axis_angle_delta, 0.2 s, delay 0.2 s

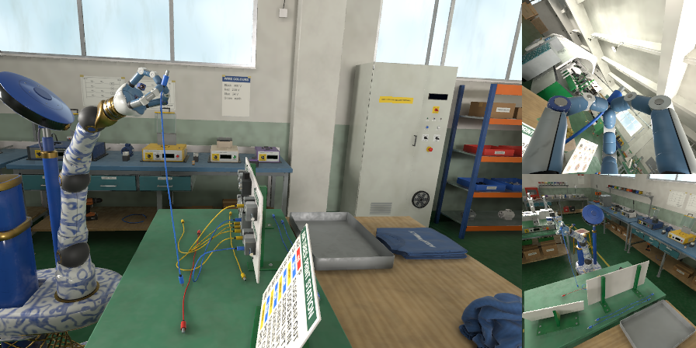R 482 -347 659, 84 -36 41, -52 -72 46, 6, tips 0 -10 132, 10 6 131, -9 6 133. Base. Camera 627 -1219 647, 13 96 -24, 99 -12 4

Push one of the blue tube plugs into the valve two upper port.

gripper: 0.2; thumb: 0.0 0.1 -0.2; index: 0.0 0.0 0.0; middle: 0.2 -0.2 -0.1
